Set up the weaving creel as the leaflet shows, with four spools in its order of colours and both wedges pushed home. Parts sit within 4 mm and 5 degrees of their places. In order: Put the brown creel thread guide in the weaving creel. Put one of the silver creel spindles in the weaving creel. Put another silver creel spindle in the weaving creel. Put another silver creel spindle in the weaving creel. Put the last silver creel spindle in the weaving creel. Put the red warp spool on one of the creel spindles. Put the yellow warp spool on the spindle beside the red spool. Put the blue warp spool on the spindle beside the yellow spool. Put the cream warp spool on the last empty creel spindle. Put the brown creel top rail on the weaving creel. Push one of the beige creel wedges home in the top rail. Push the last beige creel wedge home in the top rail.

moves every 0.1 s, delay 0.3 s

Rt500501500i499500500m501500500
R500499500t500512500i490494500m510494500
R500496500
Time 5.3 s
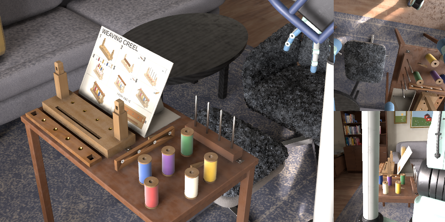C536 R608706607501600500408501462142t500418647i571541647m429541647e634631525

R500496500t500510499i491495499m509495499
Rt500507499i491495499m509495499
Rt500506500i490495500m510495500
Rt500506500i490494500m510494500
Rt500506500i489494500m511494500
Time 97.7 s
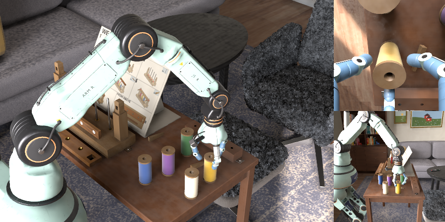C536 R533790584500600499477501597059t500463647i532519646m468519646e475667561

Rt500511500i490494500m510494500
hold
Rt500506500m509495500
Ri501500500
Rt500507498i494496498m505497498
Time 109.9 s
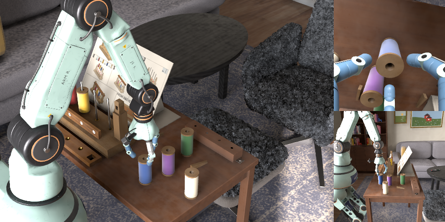C536 R478785582501600500460500592058t500463647i532519646m468519646e447644559

hold
hold
R500500500
hold
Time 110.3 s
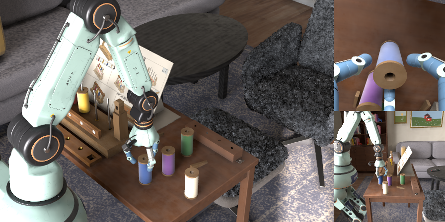C536 R478791582501600500460500592058t500463647i532519646m468519646e451648562

Rt500506500i495497500m504497500
Rt500512500i490494500m509494500
Rt500506500i496498500m504498500
Rt500504499i494496499m506497499
Rt500508497i488493495m512494496
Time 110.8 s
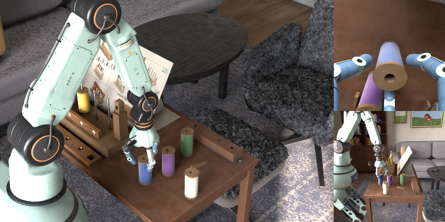C536 R478791582501600500460500592053t500466647i530517646m470517646e451648562

Rt500515494i481489491m518489492
hold
hold
R500498500
R500492500i483490493
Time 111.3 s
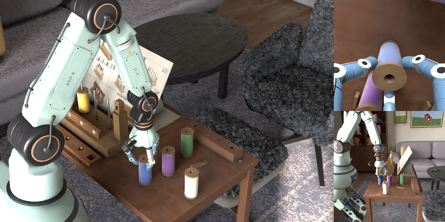C536 R478791582501600500460500592040t500472646i524514646m476514646e451648562

R500484500
R500473500
R499463500
R499457500
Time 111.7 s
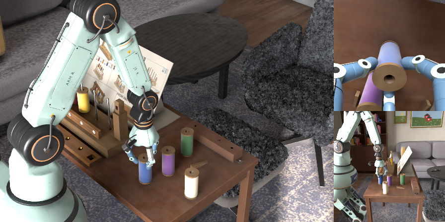C536 R478790582501600500460500592039t500472646i524514645m476514645e450647561

R498454503499501500500
R491455509499502500500
R483457517500502500500
R475464525500503501500
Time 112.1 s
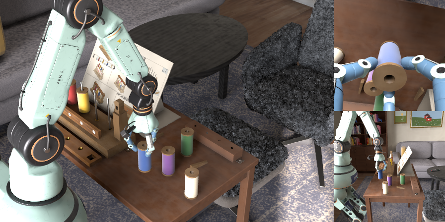C536 R478774582501600500460500592039t500472646i524514646m476513645e439639553

R468473532500503501500
R465480535500503501500
R465483535500503501500
R464484536501502501500
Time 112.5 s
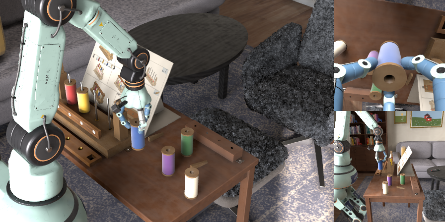C536 R471756588502600500463501593039t500472646i524514646m476513645e425633544

R464484536501502501500
R464483537501503501500
R466483540501503502500
R472483543500503502500
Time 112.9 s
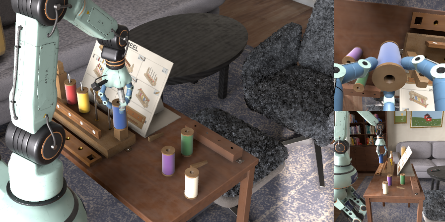C536 R456747603502600500467501594039t500472646i524514646m476513645e421632542

R478483546500503501500
R486484549501502501500
R492485550501502501500
R497489546501503501500
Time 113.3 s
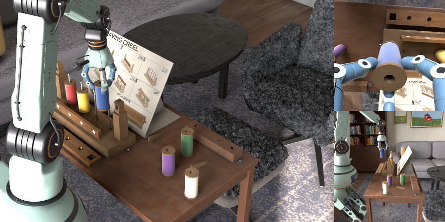C536 R441739620501600500472501596039t500472646i524514646m476513645e421633548

R499495540
R499504525501502500500
R499511511
R500508502
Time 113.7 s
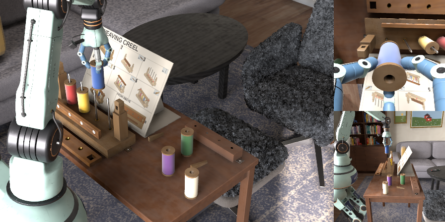C536 R437733641501600500476500597039t500472646i524514646m476513645e423638562

hold
hold
R500500500m518491492
R499501501
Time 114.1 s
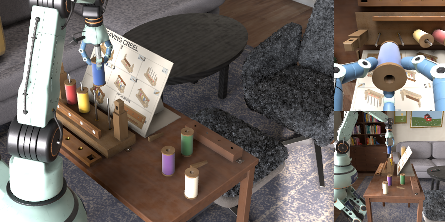C536 R436735648501600500477500597039t500472646i524514646m476513645e424641568

R495502505
R490504509
R486508513500500499500
R485513514
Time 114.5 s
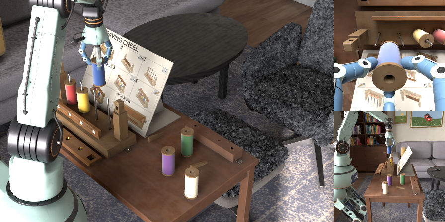C536 R436736648501600501477500597039t500472646i524514646m476514645e424641568

R490517509501499499500
R496519503
R499516501500500500500
R500513500
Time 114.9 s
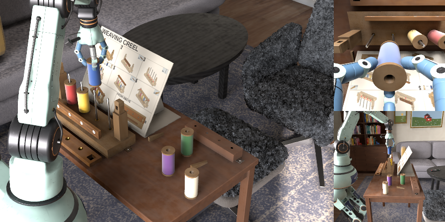C536 R431739653502600501477500597039t500472646i524514646m476514645e422643573

R500511500
R500509500
R500511500
R500515501
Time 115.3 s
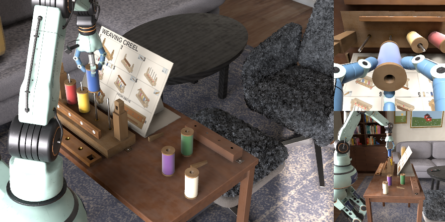C536 R430747654502600501477500597039t500472646i524514646m476514645e422645576

R500520503
R500524503
R500528502
R500532501
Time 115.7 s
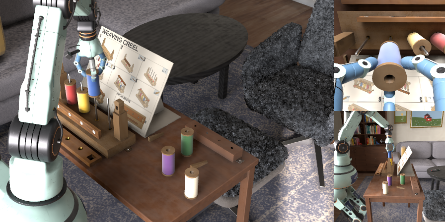C536 R430752655502600501477500597039t500472646i524514646m476514645e423646579

R500534500
R500535500
R500532500i483491493m517490492
R500526500
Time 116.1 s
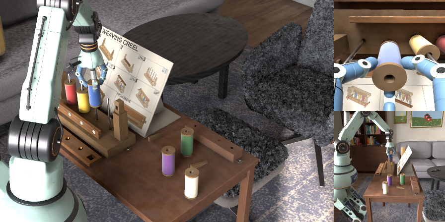C536 R430765656502600501477500597039t500472646i524514646m476514645e424651585

R500518500
R500510500
R500504499
hold
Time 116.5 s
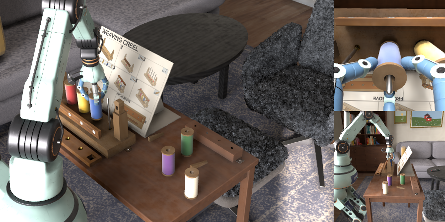C536 R430779656502600501477500597039t500472646i524514646m476514645e425657592

R500502500
hold
Rt500510497i487493495m513492495
Rt500503499i495498499m505497499
Rt500499500i501500500m499500500
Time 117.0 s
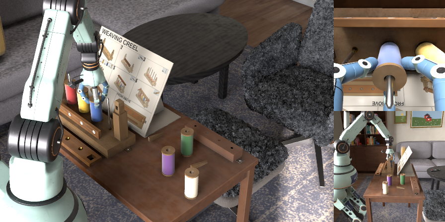C536 R430781656502600501477499597040t500472646i524514646m476514646e425658593

Rt500497500i503502500m497502500
Rt500495500i504502500m496502500
Rt500492500i507504500m494504500
Rt500494501i505503501m495503501
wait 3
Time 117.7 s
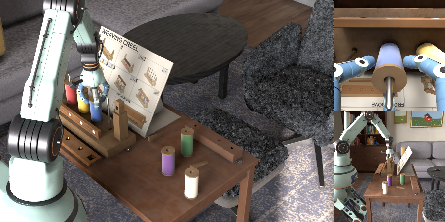C536 R430782656502600501476500597050t500467646i529516646m472516646e425658593

R500498500
R500492500
R500484500
R500474500
R500466499
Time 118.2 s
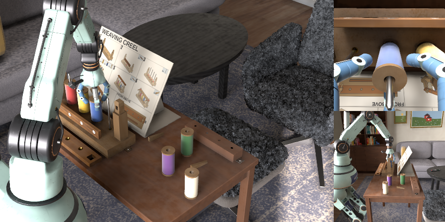C536 R430781656502600501477500597057t500463647i532518647m468518647e425658593

R500458495
R501458489500501500500
R503471473500502500500
R505487457499502500500
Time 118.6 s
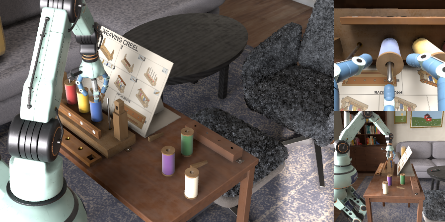C536 R430770655502600501477499597057t500463647i532518647m468518647e424653587

R506498450499502501500
R507504448499502501500
R509506449499502500500
R513506449499502500500
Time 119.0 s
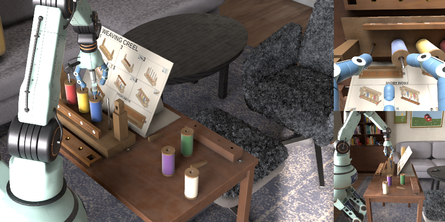C536 R431758644502600502479499598057t500463647i532518647m468518647e423643574

R519505451499502500500
R524505455499502500500
R530506459499502500500
R536506464499502500500
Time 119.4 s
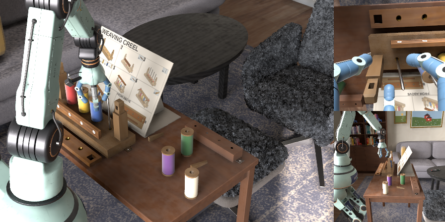C536 R436760622501600501482499598057t500463647i532518647m468518647e424637559

R540506469499502499500
R543506471499502499500
R545506473499502499500
R546506475500502499500
